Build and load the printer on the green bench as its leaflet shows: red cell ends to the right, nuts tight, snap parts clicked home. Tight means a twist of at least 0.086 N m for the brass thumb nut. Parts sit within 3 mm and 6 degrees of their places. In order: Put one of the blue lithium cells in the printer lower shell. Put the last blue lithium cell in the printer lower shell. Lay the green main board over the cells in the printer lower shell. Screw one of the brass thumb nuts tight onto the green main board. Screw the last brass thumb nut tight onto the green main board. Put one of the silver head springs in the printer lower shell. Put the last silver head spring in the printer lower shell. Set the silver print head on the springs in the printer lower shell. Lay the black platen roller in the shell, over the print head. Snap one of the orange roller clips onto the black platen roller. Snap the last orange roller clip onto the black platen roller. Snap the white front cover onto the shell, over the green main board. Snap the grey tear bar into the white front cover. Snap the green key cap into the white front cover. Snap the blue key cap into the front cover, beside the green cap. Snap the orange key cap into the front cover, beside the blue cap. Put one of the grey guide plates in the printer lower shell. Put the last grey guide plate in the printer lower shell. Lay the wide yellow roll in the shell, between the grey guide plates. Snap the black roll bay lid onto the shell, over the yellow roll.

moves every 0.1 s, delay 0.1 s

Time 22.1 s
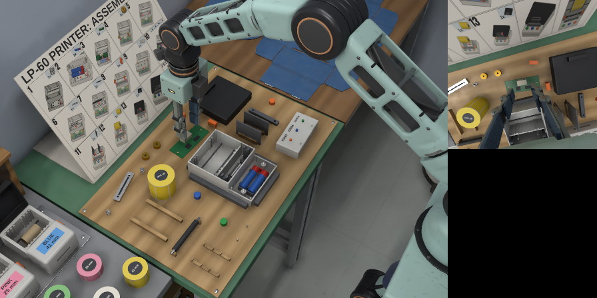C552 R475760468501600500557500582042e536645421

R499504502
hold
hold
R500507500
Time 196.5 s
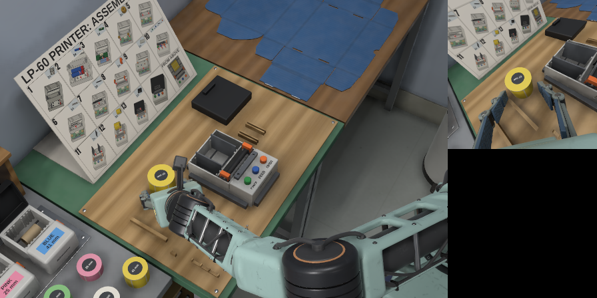C552 R464765425474570567593500536078e526663323

R500500500500500500500
R500499500
hold
hold
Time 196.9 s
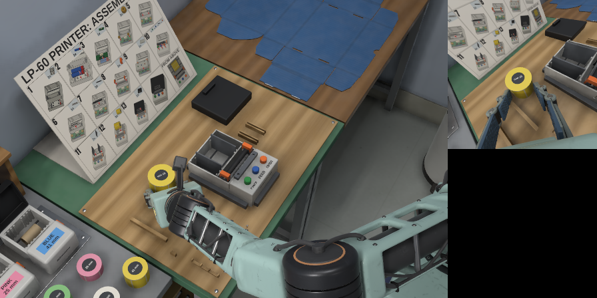C552 R464765425474570567593500536057e526664323

hold
hold
R500491500
R501481501
R504469503499501499500
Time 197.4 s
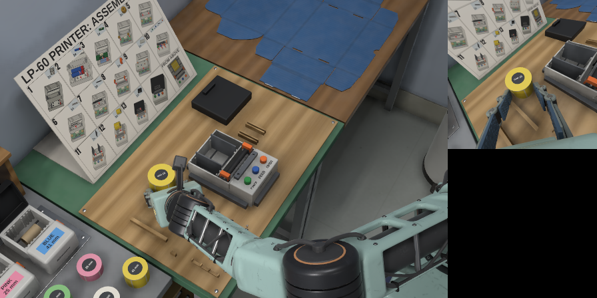C552 R464763425474570567593500536057e526663323

R506461505495503499500
R511462509483510497500e505446539
R517468515471516494500
R520476518464519495500
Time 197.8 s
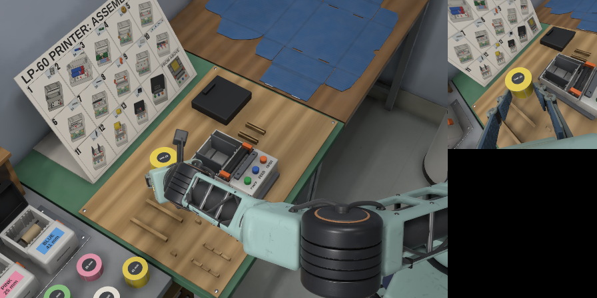C552 R467748427481578560596502529057e529646330

R522483519462520498500
R523489519462520502500
R523494520462521505500e504494584
R523498520462521509500e507504582
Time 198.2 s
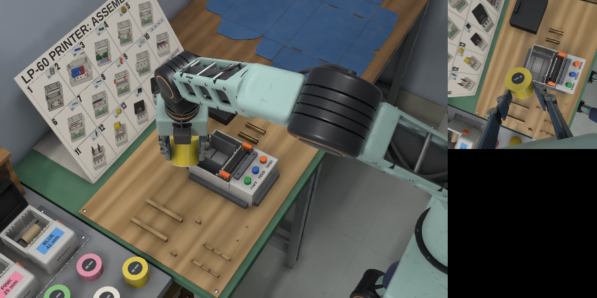C552 R477741436497599512600503497057e529630368

R523500520463520512500
R524499522464520514500
R524500523467520516500
R519504519475516514500
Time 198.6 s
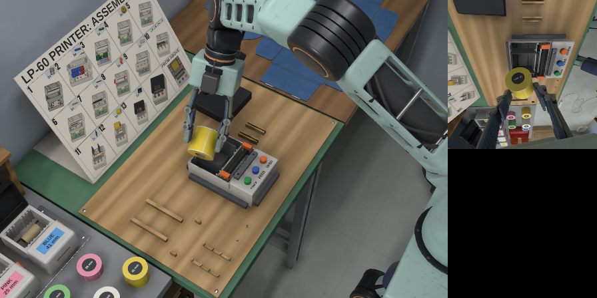C552 R488741445479589461593506464057e533633403

R514508513484511510500
R507507506492506505500
hold
hold
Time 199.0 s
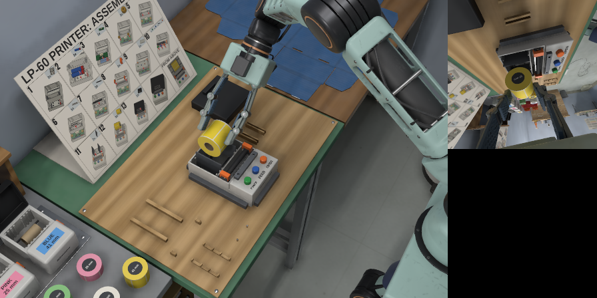C552 R494743451458571444584507446057e540640421

hold
R500504500
R500507500
R499509500
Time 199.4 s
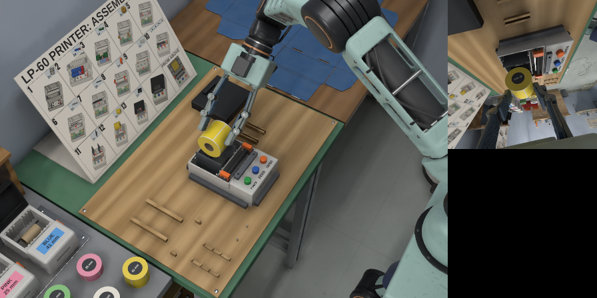C552 R494744451458572444584507446057e540641421

R500510500
R500516500
R500520500e494513504
R500520500
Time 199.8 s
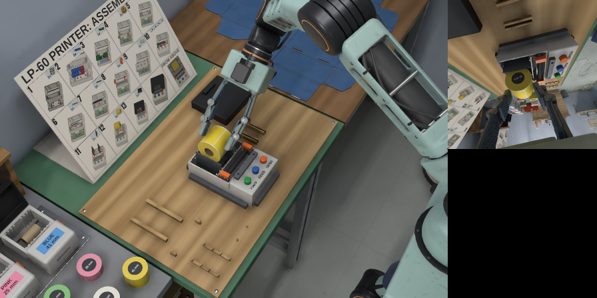C552 R494749451458572444584507446057e539644423

R500517499
R500512500
R500507500
hold
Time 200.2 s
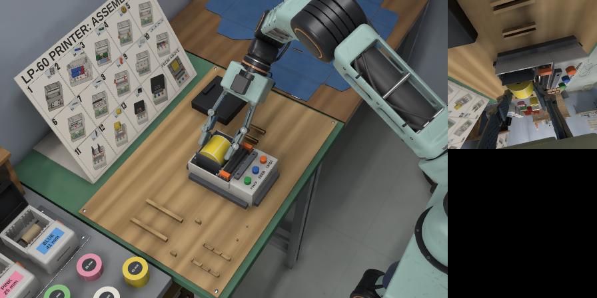C552 R494757450458571444584507446057e537649425

hold
hold
R500500500500500500511
hold
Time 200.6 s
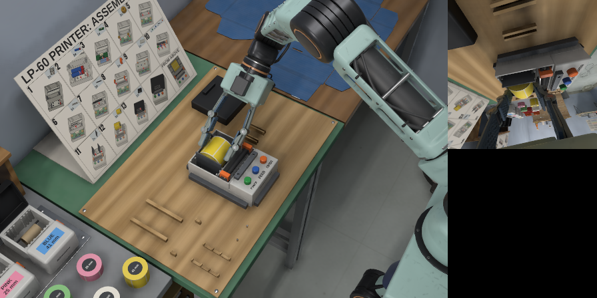C552 R494757450458572444584507446057e537649425

hold
hold
hold
hold
R500491500
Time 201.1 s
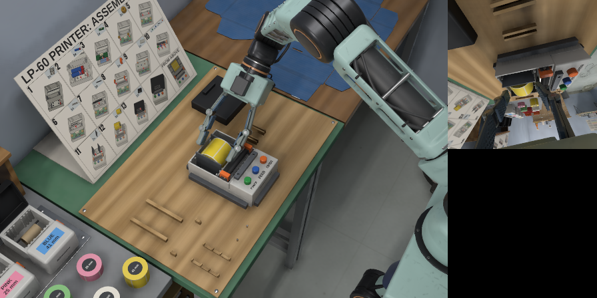C552 R494757450458572444584507446068e537649425

R501482503501502500500
R501482517504511497500
R501488532507522492520
R501495541509532487500e496480477
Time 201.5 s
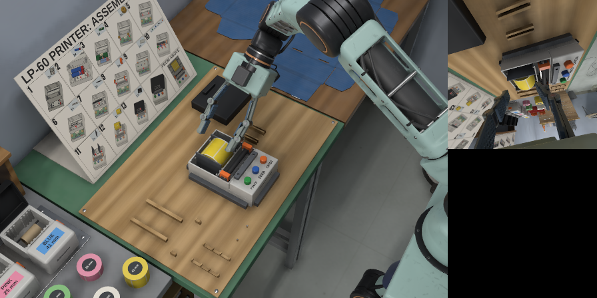C552 R494751456454575453577507436068e538644422

R502499544510539484540e489483470
R502501543508542481540e484490467
R503501542505543479540e478503469
R502503541502542479531e473518476
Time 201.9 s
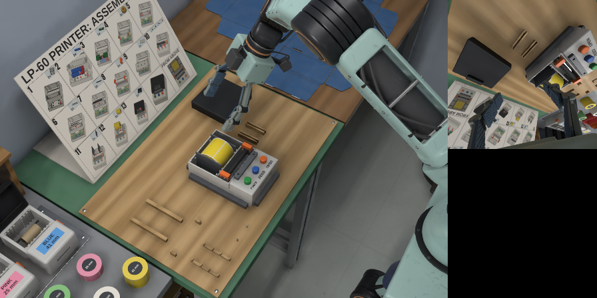C552 R494750475459591490529503404108e535637411

R502505540500541480500e471534487
R502511540497540481500e475549504
R502517538494539482500e484559523
R502522528494532486500
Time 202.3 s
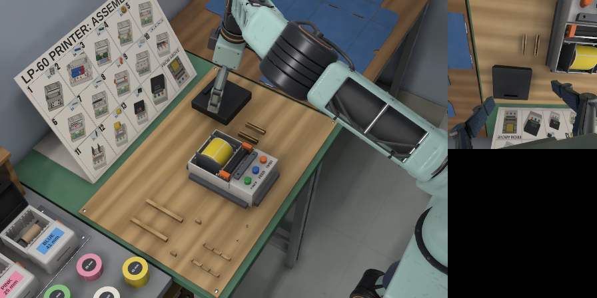C552 R495753492488599505469501405132e524651406

R502524516495523491500
R501516506497512496500
R501506502499504499500
R500500500
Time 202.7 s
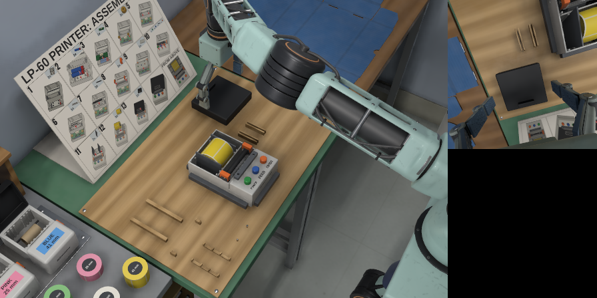C552 R495761498502600500443501418132e523669418

hold
hold
hold
R500502500
R500506500
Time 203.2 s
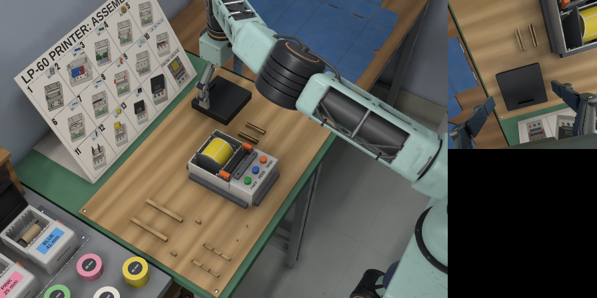C552 R495761498501600500443501418132e523669418

R500514500
R500519500
R500517500
R500512500
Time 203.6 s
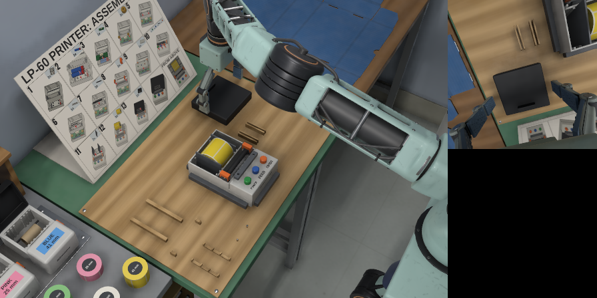C552 R495766498501600500443501418132e523672418

R500507500
R501505500
hold
R500501500
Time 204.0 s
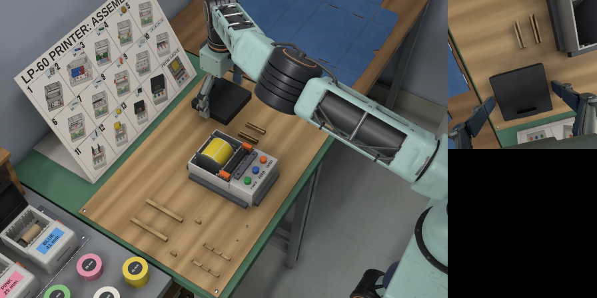C552 R495770498501600500443501418132e523674419

R500500500500500500469
R500500500
hold
hold
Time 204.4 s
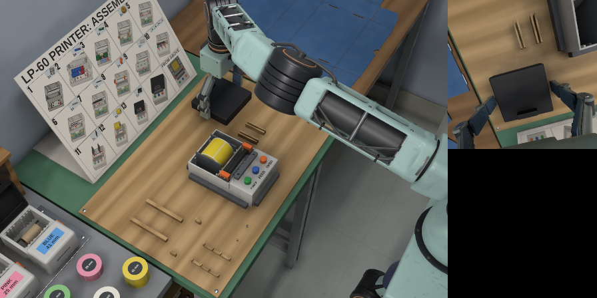C552 R495770498501600500443501418123e523674419

hold
hold
hold
hold
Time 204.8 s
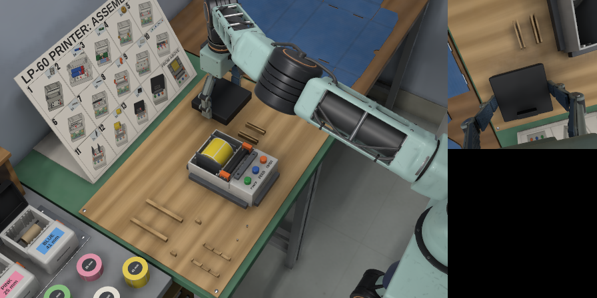C552 R495770498501600500443501418115e523674419

R500491499
R500481498500499500500
R500471492500492500500
R500467485500482500500e495475481
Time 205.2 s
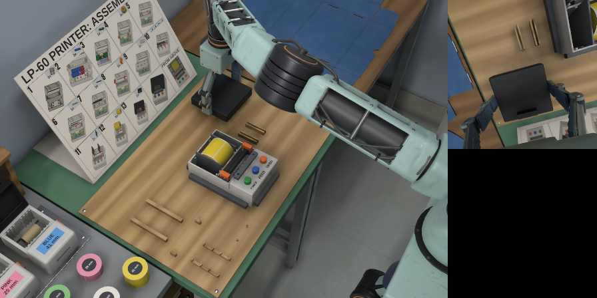C552 R496765497501600501444501417115e523671418

R499472479500469500500
R499480476500459499500
R499487476500455499500
R499491476500454499500
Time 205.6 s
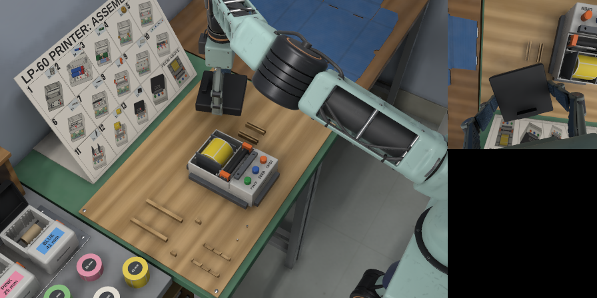C552 R496754488500600501493501400115e521659409

R500494477499455499500
R499496477499454499500e503481486
R499497477500454500500e503482486
R499498477500454500500e505481487
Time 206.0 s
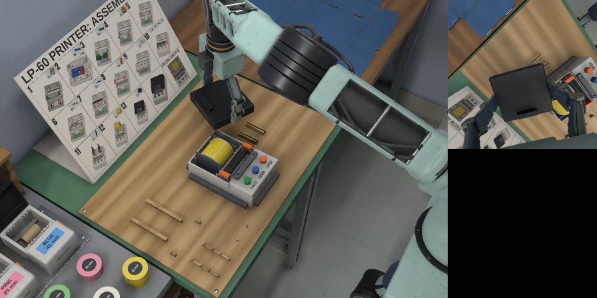C552 R495751478501600501560500420115e523649402

R500499478500454499500
R500500478499453499500
R500500477499454500500
R500499477500454500500
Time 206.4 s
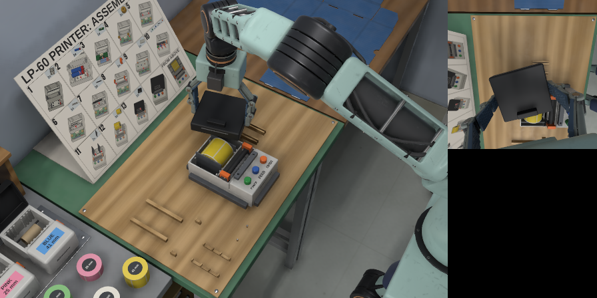C552 R495751468501600501598500479115e526640397

R499499476500454500500
R499500475500453499500e509485493
R500500473500454499500e510485492
R499500472499457500500e511485493
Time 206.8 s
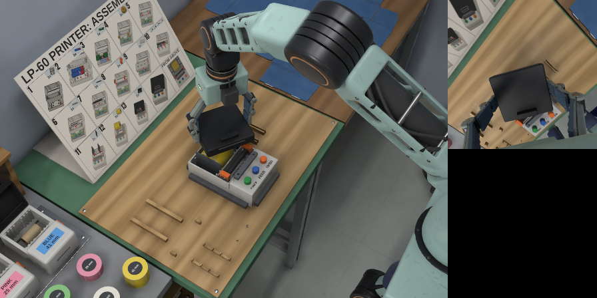C552 R495751457500600502587499549115e531632394

R499501476499465500500
R500503482499475500500
R500503490499488500500
R500501498500497500500
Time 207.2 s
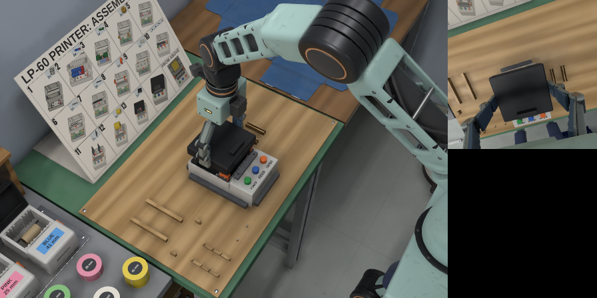C552 R496752448500600501555499583115e535627392

R500500500
hold
R500500500
R500504501
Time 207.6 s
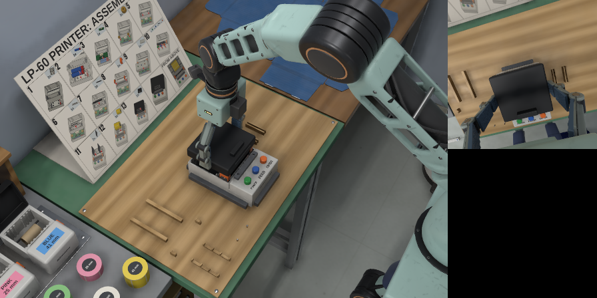C552 R495752448500600501555499584115e535627392

R500509500
R500510500
R501508500
R501507500
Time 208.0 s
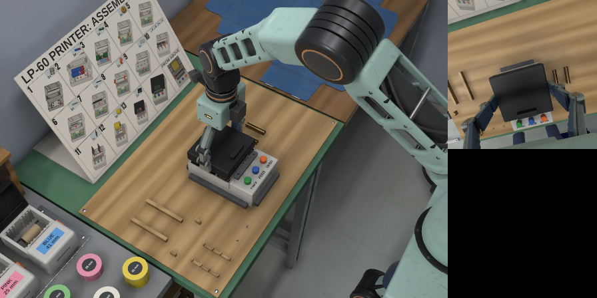C552 R495756448500600501555499584115e534628393

R500507500
R500505500
R500504499
R501505499
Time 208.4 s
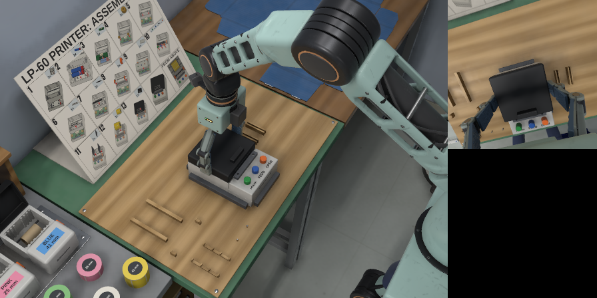C552 R496758448500600501555499584115e533630394

R501507500
R501509500
R500510500
R500510500
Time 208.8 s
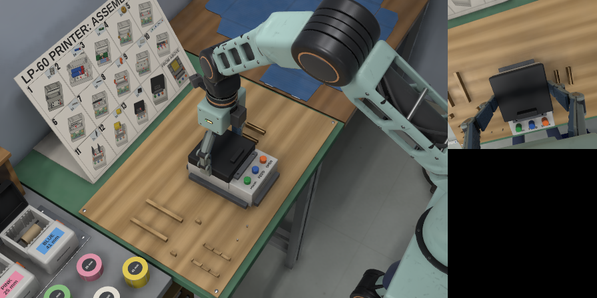C552 R496759448500600501555499584115e532630394

hold
R500506500
R500503500
R500500500
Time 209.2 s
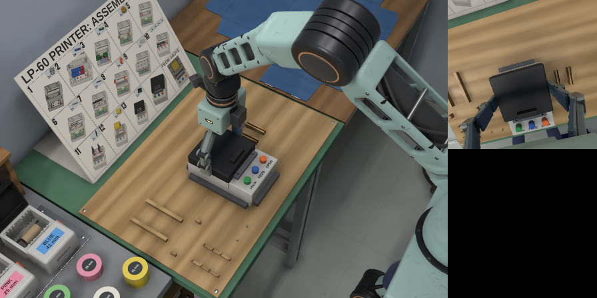C552 R496759448500600501555499584115e533630394

R500499500
R500498500
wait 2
R500500500
R500501500500500500513
